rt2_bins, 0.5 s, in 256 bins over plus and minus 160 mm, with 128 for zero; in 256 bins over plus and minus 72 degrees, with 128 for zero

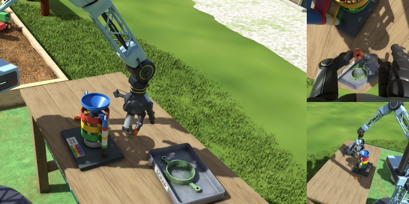R 566 445 907, 0 0 -100, -9 100 0, 23, tips 0 -24 175, 30 102 174, 0 23 178, -30 101 174. Base. Camera 1096 -392 1652, -41 75 -52, 83 54 12

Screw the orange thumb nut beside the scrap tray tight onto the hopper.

0 93 85 193 128 128 129 241 128 128 128 128 126 129 128 128 128 128 124 129 128 128 128
